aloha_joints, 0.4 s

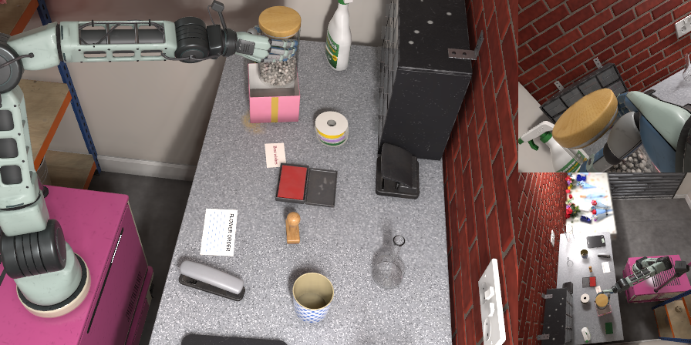R joints 70 -26 93 98 45 8 59, 796 397 1168, 46 82 -33, 87 -49 0, 81, tips 11 -9 103, 17 95 100, 2 95 103, -12 93 101, -23 87 86. Camera 928 -736 2094, -9 61 -79, 99 15 -1
[1.215, -0.449, 1.616, 1.704, 0.779, 0.134, 1.031, 1.00, 0.011, -0.009, 0.103, 0.017, 0.095, 0.100, 0.002, 0.095, 0.103, -0.012, 0.093, 0.101, -0.023, 0.087, 0.086]

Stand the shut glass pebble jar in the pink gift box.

[1.209, -0.452, 1.632, 1.699, 0.782, 0.128, 1.030, 0.95, 0.015, 0.025, 0.104, 0.017, 0.079, 0.105, 0.004, 0.080, 0.105, -0.010, 0.082, 0.104, -0.024, 0.088, 0.085]
